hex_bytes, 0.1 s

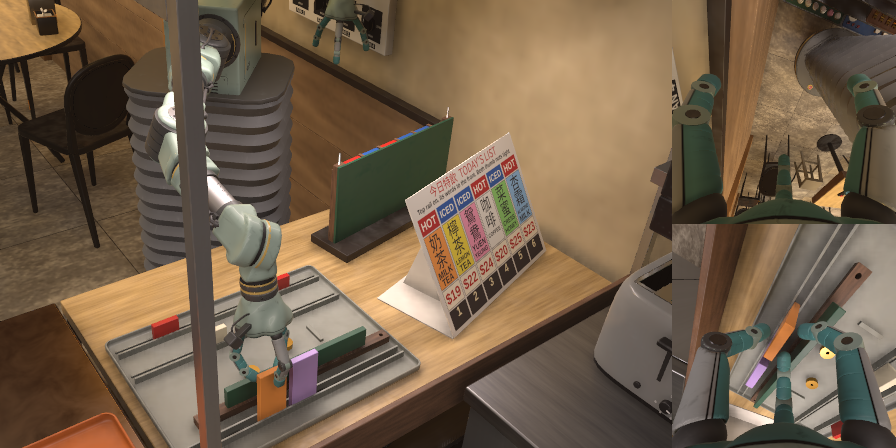R -67 868 887, 12 98 -16, -57 20 79, 36, tips 0 -26 147, 23 13 147, -23 13 147. L 44 686 1964, 0 100 0, -10 0 -99, 142, tips 0 82 147, 71 -41 147, -71 -41 147. Base. Camera 974, 3 54 84, 100 -5 0

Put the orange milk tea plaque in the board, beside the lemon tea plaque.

800800800800800800E6B8008328007D77E580082D7E6800800800800800800800000800800800800800800800800800800800800
